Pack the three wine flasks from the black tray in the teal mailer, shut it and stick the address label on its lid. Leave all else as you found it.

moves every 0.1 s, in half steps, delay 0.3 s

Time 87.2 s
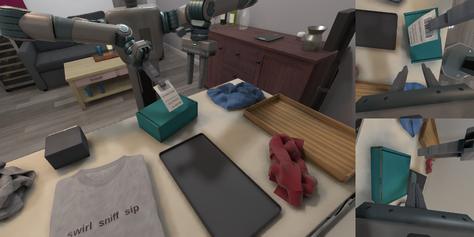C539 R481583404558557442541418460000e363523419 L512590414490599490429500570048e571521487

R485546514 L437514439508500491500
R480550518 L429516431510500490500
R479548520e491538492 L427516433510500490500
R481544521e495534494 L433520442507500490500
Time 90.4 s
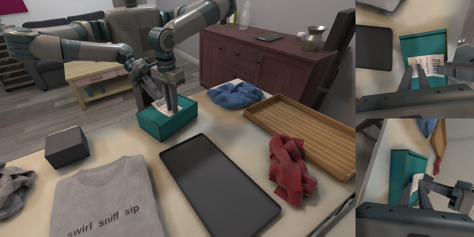C539 R475602410559557443541418460022e361538416 L488607396504600496429505570018e542526461

R483500517
R477496523
R473494525 L501508503
R461484517505500503500e469476513 L501500503
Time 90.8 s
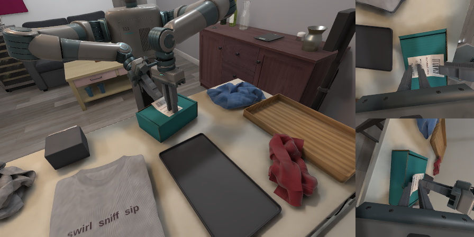C539 R474602411559557443541418460022e361538416 L488607396504600496429505570018e542526461

R450478502509500508500e447454520 L499488504
R434470472514502515500e428428533 L491476513500500500500
R426466446520500521500 L478466524501500503500
R420462425523500523500 L463468540504500505500
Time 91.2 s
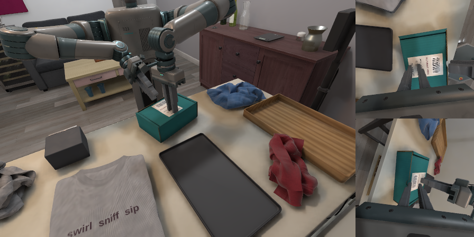C539 R468600414558559444542419459022e357537417 L488607396504600497429505570018e542526461

R419462417525500524500 L454478549505500506500
R421462414526500525500 L458496544
R421462414526500525500 L469512534503500502500
R422462416526500525500 L484524520
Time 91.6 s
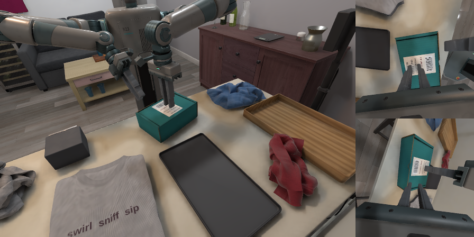C539 R455595404550571451551430450022e343524424 L484602401502600498429503570018e542523462

R425464422525500524500 L492530512
R440470439520500521500e504484505 L497528505
R458478459514500515500e510490500 L501520503
R478488480 L503510502
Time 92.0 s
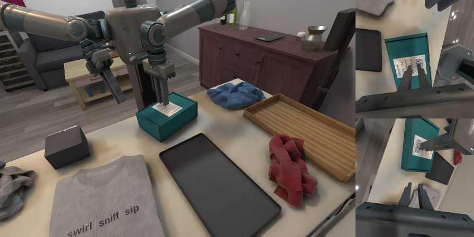C539 R440588388538585463560447440022e334514431 L479604406501600499429501570018e541523462

L502506504498500499500
hold
L502506504498500499500
R502498504 L503506502498500499500
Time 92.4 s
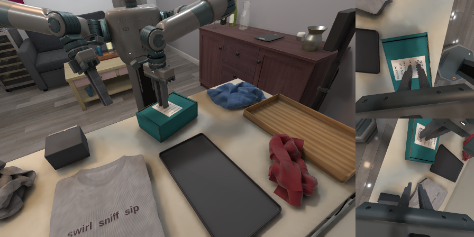C539 R433585380531591471564458436022e334512432 L478607406501600499429501570018e541525461

L502506504497500498500
hold
R502498501 L502506504499500497500
L502506504499500497500
